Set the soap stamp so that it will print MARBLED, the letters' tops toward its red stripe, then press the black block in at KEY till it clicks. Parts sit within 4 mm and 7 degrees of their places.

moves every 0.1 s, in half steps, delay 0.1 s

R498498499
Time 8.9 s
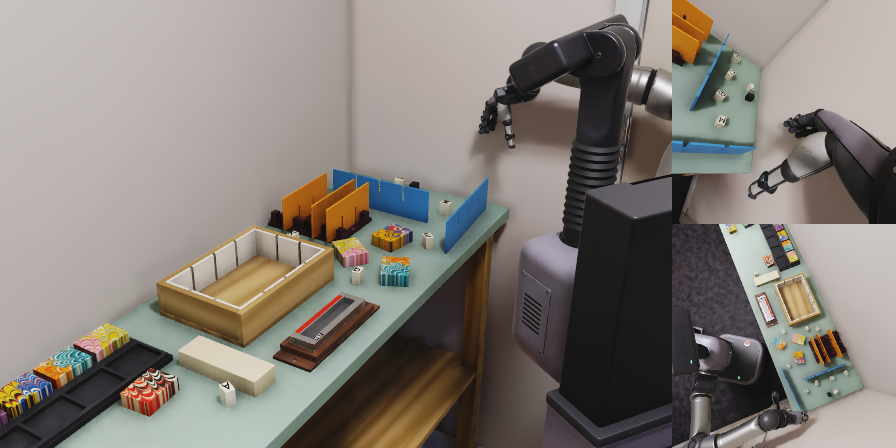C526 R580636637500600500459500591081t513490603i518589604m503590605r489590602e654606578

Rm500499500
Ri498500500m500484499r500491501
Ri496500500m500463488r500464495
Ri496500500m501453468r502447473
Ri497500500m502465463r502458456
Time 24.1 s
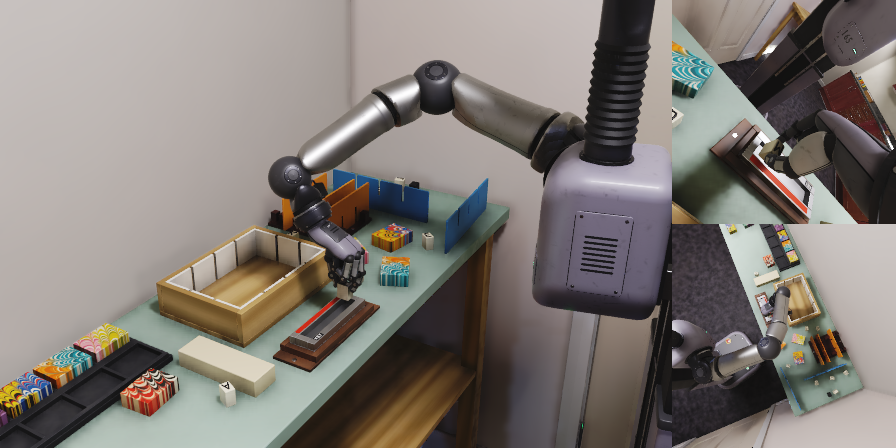C526 R501665539499600500585500447010t514524604i514553605m505538552r491536546e541592577

R504498498
hold
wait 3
R503502500498500496500
R504506501496498495500
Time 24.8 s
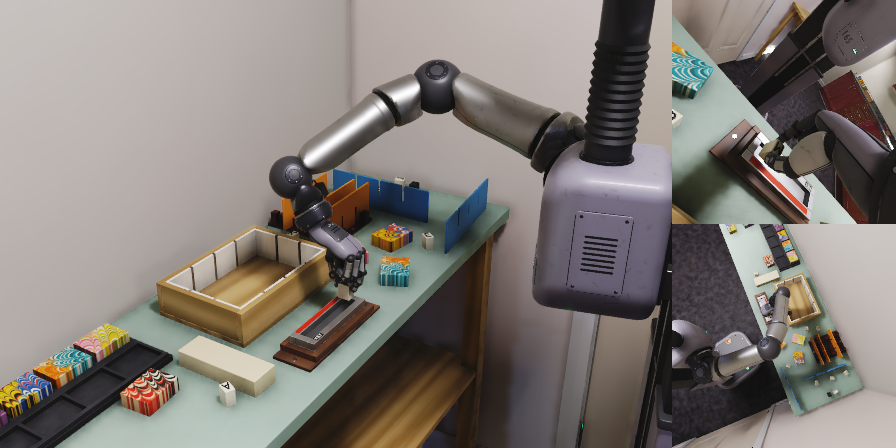C526 R502665539499600500585500447010t514524604i514553605m505538552r491536546e541592578

R504510501
R503514500
R502516501
R502518501
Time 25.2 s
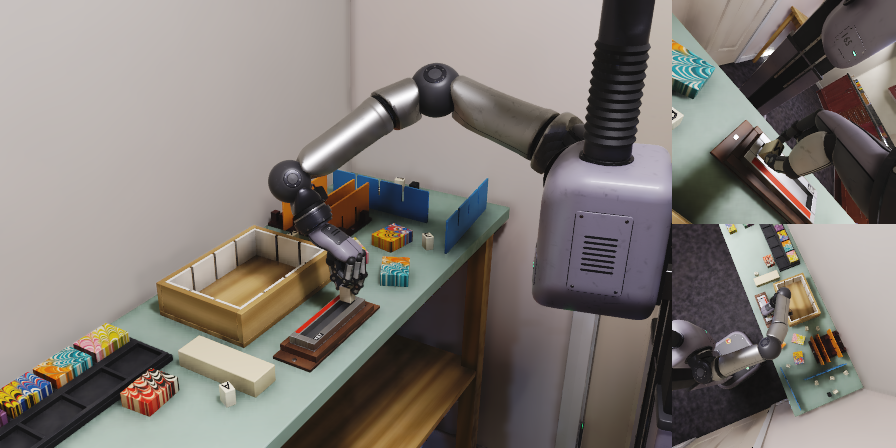C526 R502667540502600498585497447010t514524604i514553605m505538552r491536546e541594578

R502516501
R502512501
R503506500
R503502500
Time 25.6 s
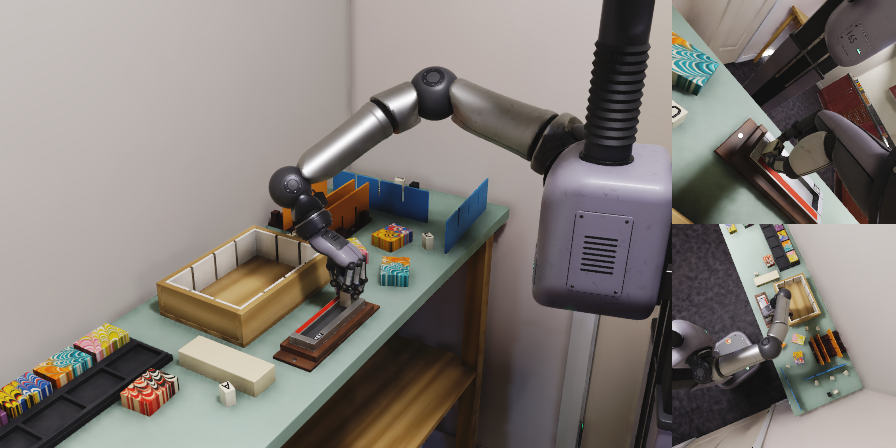C526 R502669540502600498585497447010t514524604i514553605m505538552r491536546e540595578

hold
hold
Rt500508498i500491497
R501500498t500503499i500497499
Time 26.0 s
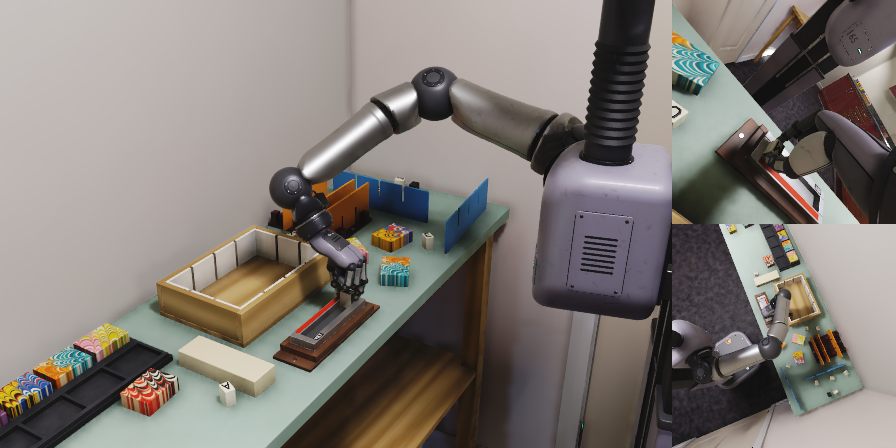C526 R502669540502600498585498447010t514524604i514553605m505538552r491536546e540595578

Rt500499500i500501500
Rt500498500i501502500
R501494498t501497500i501503500
R501484498t500496500i500504500
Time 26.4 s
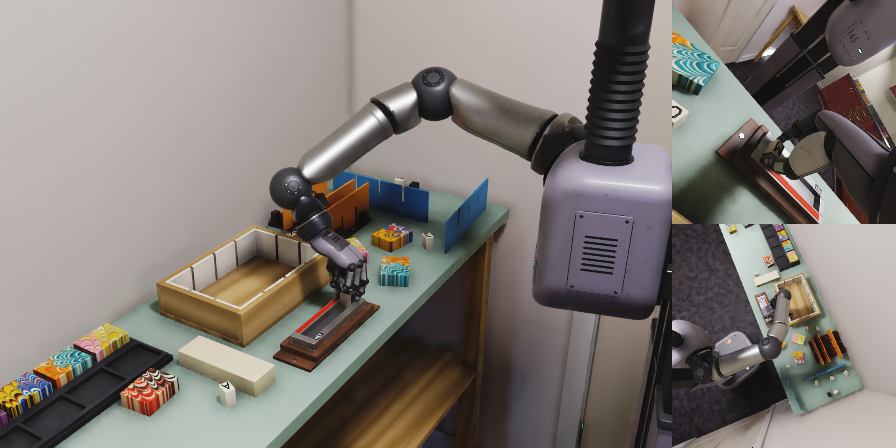C526 R502670540502600498585498447013t513521604i514555605m505538552r491536546e540595578

R501460498500502500500t500489500i500512500m500499504r500499504
R498440496499506502500t499490500i499512500m500498506r500497505
R490434483498526503500t499492500m500499507r500498506
R481440472497548505500m500500505r500499505e523478519
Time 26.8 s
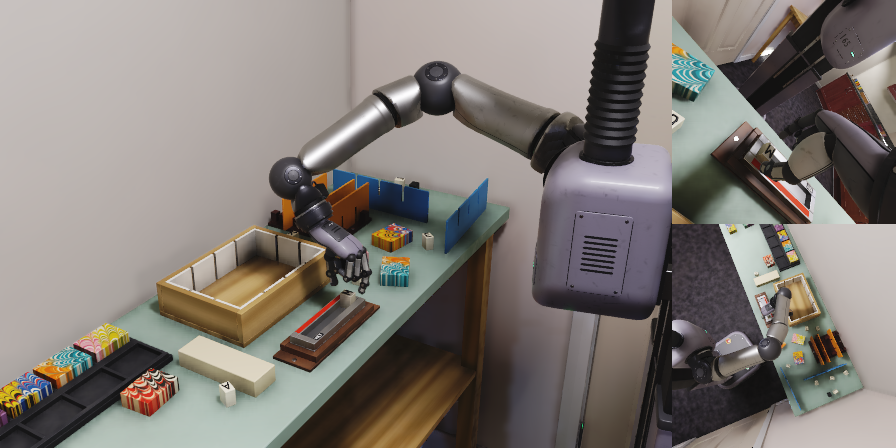C526 R502664540501600498584498446027t513512604i513567606m505536557r491534551e542593578

R473458461494568505500m500500504
R470472456491578506500r500500502
R468484455491582506500
R466490454489582505500
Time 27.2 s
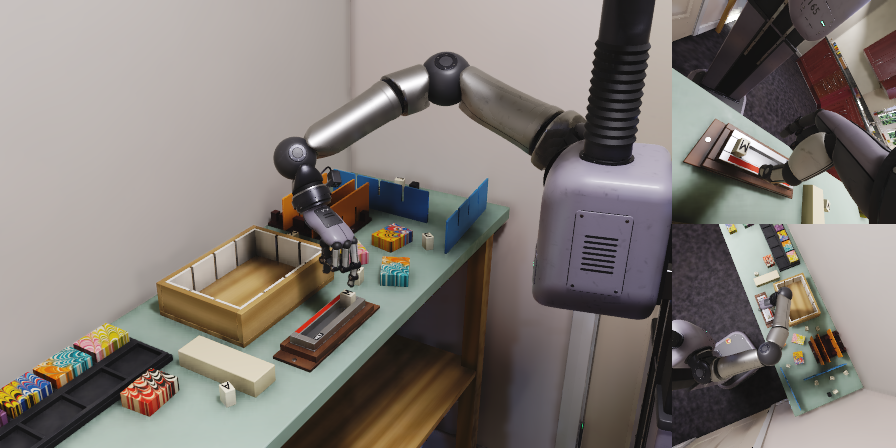C526 R498657534497600495561498420031t513509604i513569605m505536562r491534555e545590581

R466494454489582505500r500500501
R468498455487582505500
R468498455487582505500
R469498454485582504500
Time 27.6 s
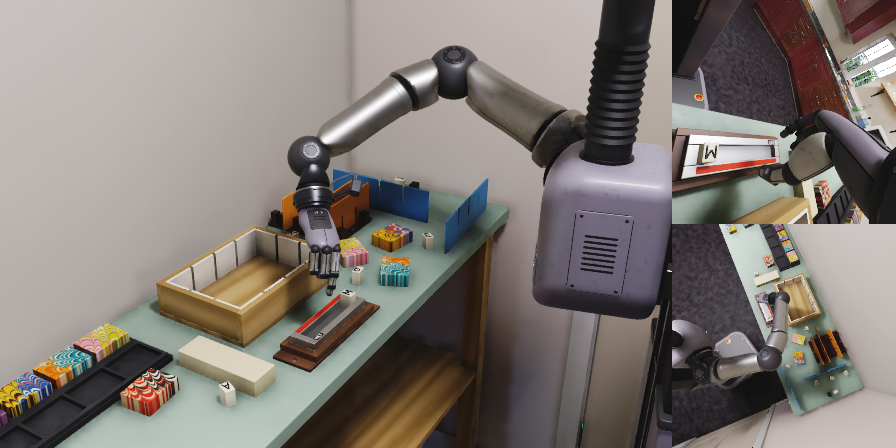C526 R492657527492599492520494402031t512509604i513569605m505536562r491534556e549588584

R466498454483582503500
R466498454483582503500
R466498454482582502500
R466498454482580502500
